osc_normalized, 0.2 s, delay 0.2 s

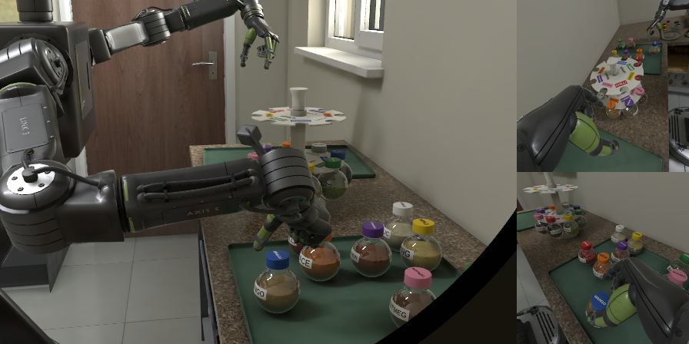R 433 -352 134, -29 50 -82, 87 49 0, 46, tips 15 5 124, 15 89 126, 6 44 74, -10 40 66, -21 39 59. L 512 377 340, -26 -22 -94, -64 77 0, 48, tips 15 -4 124, 15 -89 126, 7 -43 74, -10 -40 66, -22 -39 59. Base. Camera 264 -1141 489, 16 94 -29, 99 -17 0

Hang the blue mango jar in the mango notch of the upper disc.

[0.000, 0.000, 0.000, 0.000, 0.000, 0.000, 0.05, 0.000, 0.000, 0.000, 0.000, 0.000, 0.000, 0.000, 0.000, 0.000, 0.000, 0.000, 0.000, 0.000, 0.000, 0.000, 0.000, 0.000, 0.000, 0.000, 0.000, 0.000, 0.01, 0.000, 0.000, 0.000, 0.000, 0.000, 0.000, 0.000, 0.000, 0.000, 0.000, 0.000, 0.000, 0.000, 0.000, 0.000, 0.000, 0.000, 0.000]
